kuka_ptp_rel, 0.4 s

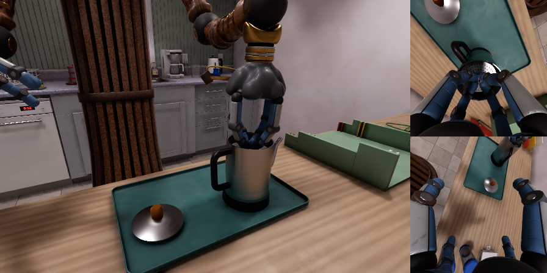R joints 38 17 -33 92 49 -101 22, 659 -189 250, 8 62 -78, 96 -25 -10, 195, tips 0 -110 179, 109 0 179, 0 109 179, -109 0 179. L joints 32 31 -41 72 21 -96 26, 732 310 166, 0 -3 -100, -95 -32 1, 11, tips 0 15 178, 15 0 178, 0 -16 178, -16 0 178. Torso joints 655. Camera 1147 48 363, -88 31 -36, 33 94 0

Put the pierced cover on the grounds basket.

L: PTP_REL {A1 -0.08, A2 -0.04, A3 0.03, A4 -0.45, A5 -0.05, A6 0.44, A7 -0.12}
L: GRIP(0.0)
